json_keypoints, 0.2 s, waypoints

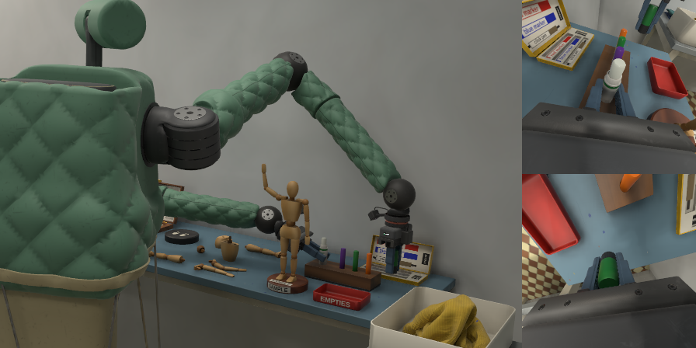R 409 -742 93, -1 1 -100, 90 -43 -1, 26. L 547 -534 64, -23 -88 -41, -97 25 0, 23. Base. Camera -1553 -741 691, 97 19 -18, 20 -98 5
{"right": {"points": [409.4, -742.9, 212.8, 388.0, -731.9, 93.0, 429.3, -751.8, 92.6]}, "left": {"points": [574.8, -428.0, 113.2, 526.6, -528.6, 64.1, 568.0, -539.3, 64.0]}, "base": [0.0, 0.0, 0.000]}

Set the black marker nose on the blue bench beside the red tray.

{"right": {"points": [409.6, -742.2, 165.4, 400.4, -736.5, 45.4, 417.4, -747.7, 45.3]}, "left": {"points": [574.6, -427.5, 111.7, 537.7, -531.4, 63.3, 557.1, -536.4, 63.3]}, "base": [0.2, -0.1, 0.000]}
